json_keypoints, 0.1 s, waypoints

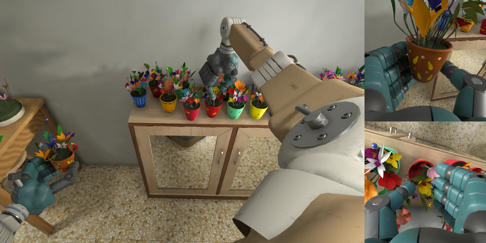R 520 -699 1024, 9 6 -99, 51 85 10, 40, tips 0 -34 180, 43 31 183, 14 31 183, -14 31 183, -43 31 183. L 678 -28 923, 55 -81 -19, -82 -57 5, 56, tips 0 42 180, 43 -39 183, 14 -39 183, -14 -39 183, -43 -39 183. Camera 80 -62 1553, 51 -49 -70, -69 -72 0
{"right": {"points": [509.4, -705.9, 1143.7, 504.9, -724.4, 1021.5, 535.7, -673.4, 1027.3], "thumb": [0.0, -34.2, 180.0], "index": [42.7, 31.4, 183.3], "middle": [14.2, 31.4, 183.3], "ring": [-14.2, 31.4, 183.3], "little": [-42.7, 31.4, 183.3]}, "left": {"points": [612.7, 70.1, 946.1, 647.1, -49.1, 925.0, 709.6, -6.1, 921.0], "thumb": [0.0, 42.3, 179.9], "index": [42.7, -39.5, 183.4], "middle": [14.2, -39.5, 183.4], "ring": [-14.2, -39.5, 183.4], "little": [-42.7, -39.4, 183.4]}}

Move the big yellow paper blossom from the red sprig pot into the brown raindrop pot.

{"right": {"points": [510.5, -706.4, 1144.0, 505.5, -723.0, 1021.8, 535.3, -674.4, 1027.4], "thumb": [0.0, -31.0, 180.0]}, "left": {"points": [613.4, 71.0, 945.1, 653.1, -44.7, 925.3, 704.3, -9.9, 921.6], "thumb": [0.0, 25.8, 176.3], "index": [42.7, -30.6, 181.8], "middle": [14.2, -30.6, 181.8], "ring": [-14.2, -30.6, 181.8], "little": [-42.7, -31.6, 181.8]}}
